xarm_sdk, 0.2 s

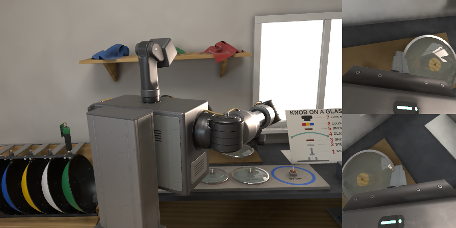R 816 -165 865, 64 6 -77, 9 -100 0, 0. L 793 59 867, 63 6 -77, 9 -100 0, 0. Base. Camera -729 -557 1497, 82 51 -26, 51 -86 -5
right.set_servo_cartesian([815.6, -164.7, 865.2, -180.0, -40.0, 5.2])
right.set_gripper_position(0)
left.set_servo_cartesian([792.6, 58.5, 866.6, -179.9, -39.5, 5.2])
left.set_gripper_position(0)
base.move(0.0, 0.0, 0.0)

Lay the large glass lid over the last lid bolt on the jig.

right.set_servo_cartesian([815.0, -163.7, 851.6, -180.0, -40.0, 5.2])
left.set_servo_cartesian([792.7, 58.9, 852.0, -179.9, -39.5, 5.2])
left.set_gripper_position(3)
base.move(0.1, 0.0, 0.0)
